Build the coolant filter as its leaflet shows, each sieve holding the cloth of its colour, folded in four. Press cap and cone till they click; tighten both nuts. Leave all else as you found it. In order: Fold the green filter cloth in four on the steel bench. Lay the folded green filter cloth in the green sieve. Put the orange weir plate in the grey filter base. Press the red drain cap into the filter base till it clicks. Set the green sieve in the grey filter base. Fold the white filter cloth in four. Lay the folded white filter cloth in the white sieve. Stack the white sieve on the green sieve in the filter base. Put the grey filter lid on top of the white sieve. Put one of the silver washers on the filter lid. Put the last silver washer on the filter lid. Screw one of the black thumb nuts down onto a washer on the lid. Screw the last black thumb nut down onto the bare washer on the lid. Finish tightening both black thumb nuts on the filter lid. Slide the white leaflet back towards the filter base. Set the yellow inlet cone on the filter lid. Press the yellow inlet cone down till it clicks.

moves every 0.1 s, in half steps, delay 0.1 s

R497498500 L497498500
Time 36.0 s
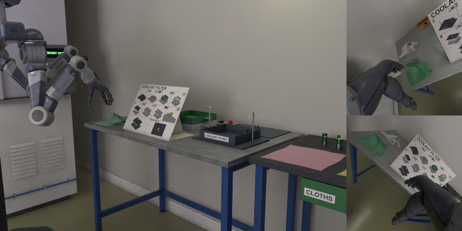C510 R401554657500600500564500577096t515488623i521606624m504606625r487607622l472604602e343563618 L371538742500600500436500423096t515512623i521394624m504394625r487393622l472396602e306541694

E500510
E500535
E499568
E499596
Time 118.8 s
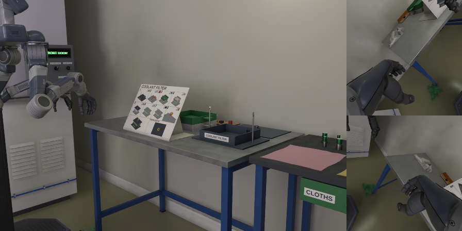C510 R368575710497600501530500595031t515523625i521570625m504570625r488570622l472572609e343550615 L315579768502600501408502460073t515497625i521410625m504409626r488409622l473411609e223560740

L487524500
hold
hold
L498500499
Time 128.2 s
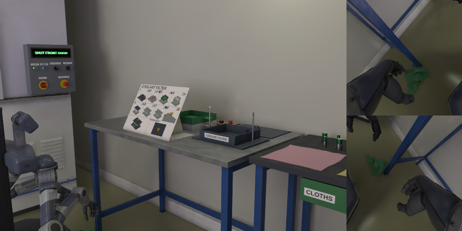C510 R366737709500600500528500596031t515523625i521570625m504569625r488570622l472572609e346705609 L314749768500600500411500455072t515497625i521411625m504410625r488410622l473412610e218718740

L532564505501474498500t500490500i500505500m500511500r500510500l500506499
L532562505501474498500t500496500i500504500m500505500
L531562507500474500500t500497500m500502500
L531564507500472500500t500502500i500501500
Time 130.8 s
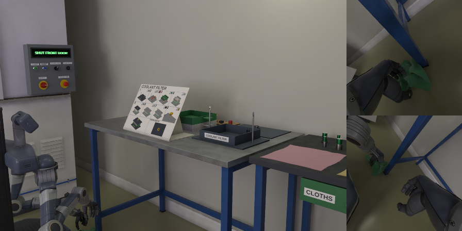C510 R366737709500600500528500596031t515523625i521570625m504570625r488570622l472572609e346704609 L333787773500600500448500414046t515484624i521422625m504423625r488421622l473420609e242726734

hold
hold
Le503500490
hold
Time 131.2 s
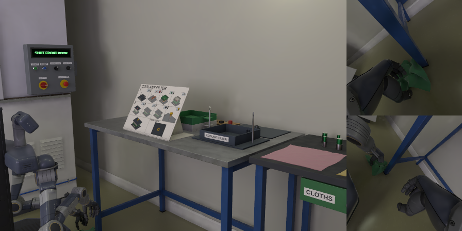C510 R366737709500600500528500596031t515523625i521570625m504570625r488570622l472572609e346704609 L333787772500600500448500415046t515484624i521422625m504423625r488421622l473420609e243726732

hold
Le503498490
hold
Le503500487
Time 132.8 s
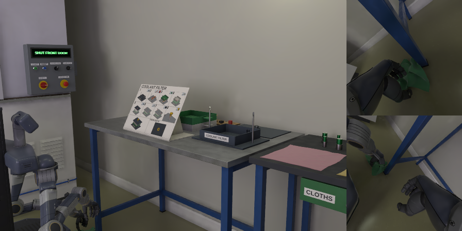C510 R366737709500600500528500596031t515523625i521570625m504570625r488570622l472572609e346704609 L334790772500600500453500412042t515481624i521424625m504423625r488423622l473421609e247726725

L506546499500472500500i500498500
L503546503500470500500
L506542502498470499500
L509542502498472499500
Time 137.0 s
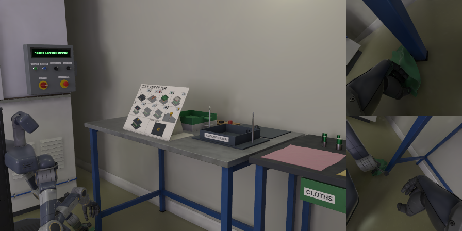C510 R366737709500600500528500596031t515523625i521570625m504570625r488570622l472572609e346704609 L337814772500600499482499402019t514474625i521438625m504442625r488443622l472442609e270719765

Li500504500m500505500r500506500l500505500
Li500504500m500505500r500506500l500505500
Li500504500m500505500r500506500l500505500
Li500505500m500505500r500505500l501505500
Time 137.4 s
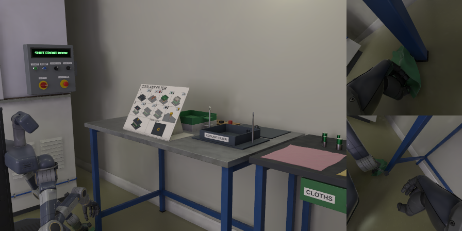C510 R366737709500600500528500596031t515523625i521570625m504570625r488570622l472572609e346704609 L337814773500600500483500402012t515472624i521443625m504448625r488450622l472448609e270719765

Li500505500m500505500
Li500505500m500504500
Li500505500
Li500506499
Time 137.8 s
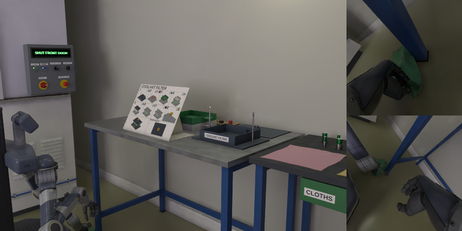C510 R366737709500600500528500596031t515523625i521570625m504570625r488570622l472572609e346704609 L337814773500600500483500402007t515472624i521447626m504452625r488453622l473451609e270719765

Lt500498500
Lt501482496i499508497m501505498
Lt503467487i498515492m501509495
Lt506455477i498523487m501512493
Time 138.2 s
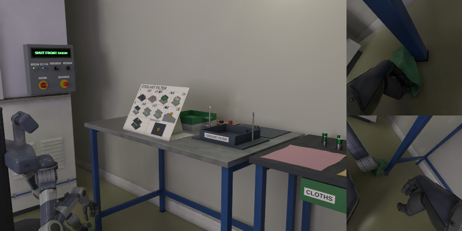C510 R366737709500600500528500596031t515523625i521570625m504570625r488570622l472572609e346704609 L337814772500600500482500402002t516469624i521451625m504454625r488453622l473451609e270719765

Li497524487
hold
Li497526486m500512492
Lt505460477i496527485
hold
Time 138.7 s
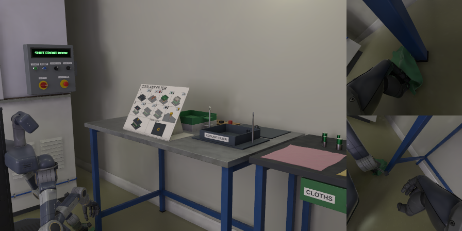C510 R366737709500600500528500596031t515523625i521570625m504570625r488570622l472572609e346704609 L337813773500600500483500402000t517464623i521449626m505454625r488453622l473451609e270719765

hold
L496498499
L493492499t504460477
L494488501
L496484502i496528485
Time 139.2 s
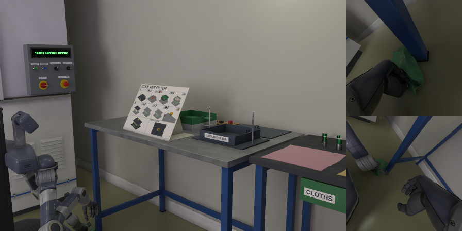C510 R366737709500600500528500596031t515523625i521570625m504569625r488570622l472572609e346704609 L336813772500600500483500402000t517463623i522449626m504454625r488453622l473451609e268719766

L495484503
L495482503500502500500
L489472504500508500500
L482460506500516500500
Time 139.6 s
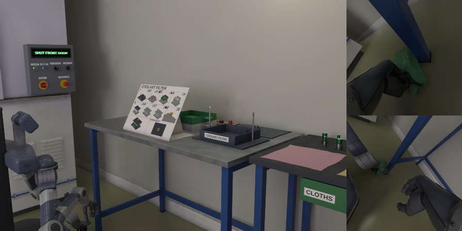C510 R366737709500600500528500596031t515523625i521570625m504570625r488570622l472572609e346704609 L335808773500600500481500402000t517462623i521449626m504454625r488453622l473451609e263719767

L481454508501518498500e447490526
L479454506500518500500e454484534
L478456508500520500500
L478456508500520500500
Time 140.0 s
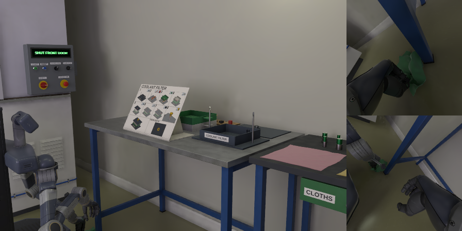C510 R366737709500600500528500596031t515523625i521570625m504570625r488570622l472572609e346704609 L331800774501600500470500405000t517462623i521449626m504454625r488453622l473451609e254717772

L479456506500518500500
L479456506500518500500
L479454506500520500500
L479458506499518502500
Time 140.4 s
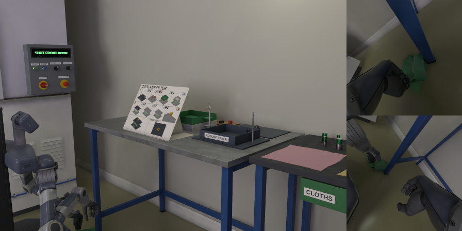C510 R366737709500600500528500596031t515523625i521570625m504570625r488570622l472572609e346704609 L326789776501600500454501411000t517462623i521449626m504454625r488453622l473451609e244710783

L486474504499510502500
L496492502500504500500
hold
hold
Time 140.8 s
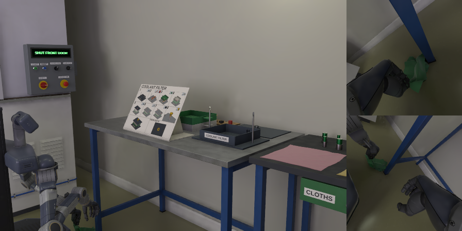C510 R366737709500600500528500596031t515523625i521570625m504569625r488570622l472572609e346704609 L324784777501600500448500414000t517462623i521449626m504454625r488453622l473451609e242707785

hold
hold
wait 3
L497482500500504500500
L494464498501508498500e491478521
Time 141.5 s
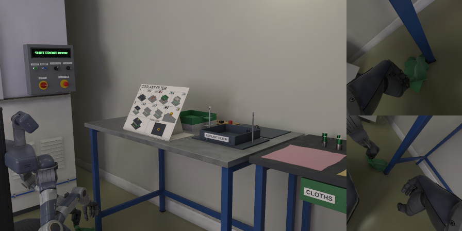C510 R366737709500600500528500596031t515523625i521570625m504569625r488570622l472572609e346704609 L324784777500600500448500415000t517462623i521449626m504454625r488453622l473451609e242707785

L493456499501510498500
L493458499501512498500
L494458498501512498500
L494458498501510498500
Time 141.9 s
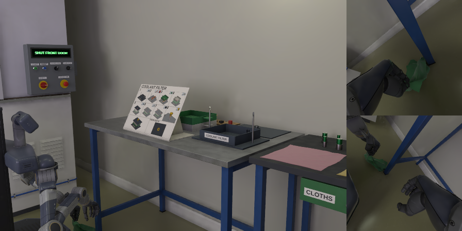C510 R366737709500600500528500596031t515523625i521570625m504570625r488570622l472572609e346704609 L322775777502600501441502419000t517462623i521449626m504454625r488453622l473451609e239702790

L494460498501510498500
L494460498501510498500
L491458498501510498500e492470519
L493458499501510498500
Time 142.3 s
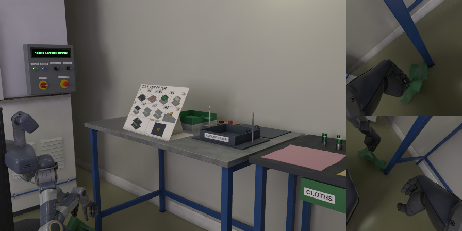C510 R366737709500600500528500596031t515523625i521570625m504570625r488570622l472572609e346704609 L321766776503600502435503424000t517461623i521449626m504454625r488453622l473451609e236697793

L494458498501510498500
L494458498501510498500
L493458499503510500500
L494458498503510500500
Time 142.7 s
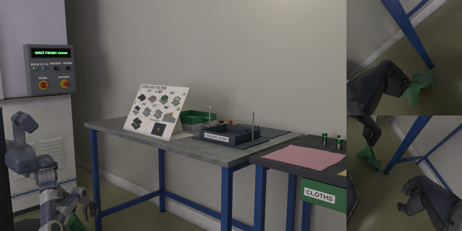C510 R366737709500600500528500596031t515523625i521570625m504570625r488570622l472572609e346704609 L319757776504600502430505429000t517462623i522449626m504454625r488453622l473451609e234690797

L494460498501510498500
L493460499501512498500e489464514
L494458498503512497500e489462514
L494458498501510498500e488466511
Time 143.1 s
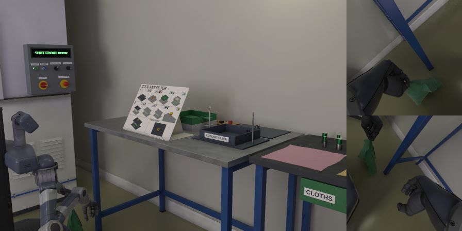C510 R366737709500600500528500596031t515523625i521570625m504569625r488570622l472572609e346704609 L318748776505600504424506435000t517461623i522449626m504454625r488453622l473451609e231684800

L493458499501510498500e487466510
L493458499501510498500e487464510
L494458498501510498500e487462510
L494462498501510498500t504462478e488464505
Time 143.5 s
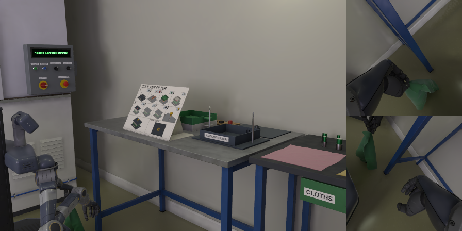C510 R366737709500600500528500596031t515523625i521570625m504569625r488570622l472572609e346705609 L317738775507600504419508441000t517461623i522449626m504454625r488453622l473451609e228676802

L496476499e492478504
hold
hold
hold
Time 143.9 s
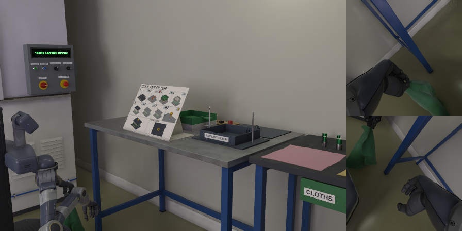C510 R366737709500600500528500596031t515523625i521570625m504569625r488570622l472572609e346705609 L316734775508600504417509444000t517461623i522449626m504454625r488453622l473451609e227671803

hold
hold
hold
hold
